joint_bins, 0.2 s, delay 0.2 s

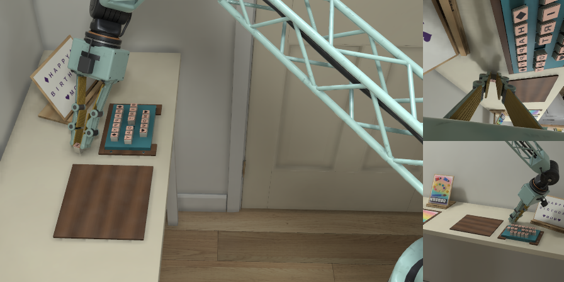R joints 51 74 61 34 67 -136, 741 -599 35, 23 52 -82, -91 42 1, 17. Torso joints 244. Base. Camera 406 424 1035, 1 -71 -70, -100 -2 1

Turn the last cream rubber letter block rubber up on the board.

128 128 128 129 128 128 39 128 128 128 128
